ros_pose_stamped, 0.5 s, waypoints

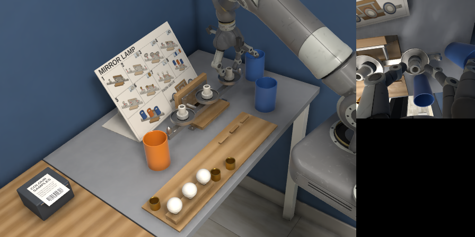R 668 -173 130, 0 -4 -100, -2 -100 4, 44, tips 0 -35 176, 30 124 158, 0 32 178, -30 124 158. Base. Camera -240 796 948, 62 -48 -62, -66 -74 -9
pose: {position: {x: 0.6681, y: -0.1734, z: 0.1300}, orientation: {x: 1.000, y: -0.009, z: -0.001, w: 0.019}}
gripper: {position: 0.0437}
thumb: {thumb_x: 0.0000, thumb_y: -0.0347, thumb_z: 0.1760}
index: {index_x: 0.0303, index_y: 0.1236, index_z: 0.1581}
middle: {middle_x: 0.0000, middle_y: 0.0323, middle_z: 0.1779}
ring: {ring_x: -0.0303, ring_y: 0.1241, ring_z: 0.1575}
base: {forward: 0.0000, left: 0.0000, turn_left: 0.000}

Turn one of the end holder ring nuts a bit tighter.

pose: {position: {x: 0.6681, y: -0.1740, z: 0.1089}, orientation: {x: 1.000, y: -0.009, z: -0.001, w: 0.014}}
gripper: {position: 0.0439}
thumb: {thumb_x: 0.0000, thumb_y: -0.0344, thumb_z: 0.1753}
index: {index_x: 0.0303, index_y: 0.1253, index_z: 0.1570}
middle: {middle_x: 0.0000, middle_y: 0.0325, middle_z: 0.1779}
ring: {ring_x: -0.0303, ring_y: 0.1260, ring_z: 0.1563}
base: {forward: -0.0001, left: 0.0000, turn_left: 0.000}
